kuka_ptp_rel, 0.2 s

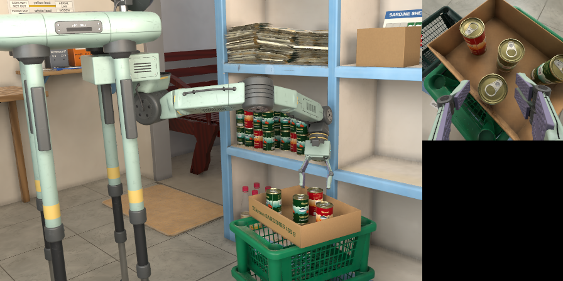R joints 53 99 -112 82 -88 99 161, 701 -241 473, -36 -37 -86, -71 71 0, 74. Torso joints 342. Base. Camera -229 -1435 984, 41 88 -23, 90 -43 -5

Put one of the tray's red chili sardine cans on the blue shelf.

PTP_REL {A1 -0.44, A2 -1.13, A3 -0.77, A4 -0.89, A5 -0.47, A6 -0.71, A7 0.38}
